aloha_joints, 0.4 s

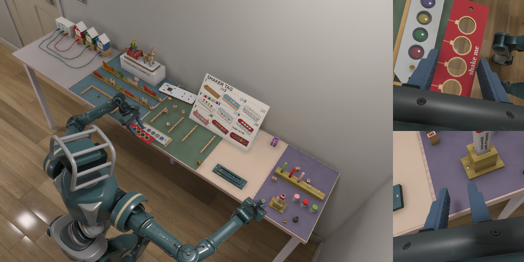R joints 61 97 -60 82 -81 37 -7, 489 -663 79, 81 -15 -57, -18 -98 0, 27. L joints 65 38 -41 97 -83 94 -37, 478 117 68, 0 -61 -79, -100 0 0, 55. Torso joints 244. Base. Camera -359 -724 1518, 55 31 -77, 57 -82 8
[1.128, 0.664, -0.712, 1.693, -1.445, 1.648, -0.642, 0.50, 1.065, 1.696, -1.040, 1.427, -1.416, 0.652, -0.121, 0.24, 0.244, 0.000, 0.000, 0.000]

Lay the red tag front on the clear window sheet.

[1.128, 0.664, -0.712, 1.693, -1.445, 1.648, -0.642, 0.49, 1.033, 1.607, -1.005, 1.160, -1.523, 0.649, -0.059, 0.24, 0.244, 0.000, 0.000, 0.000]
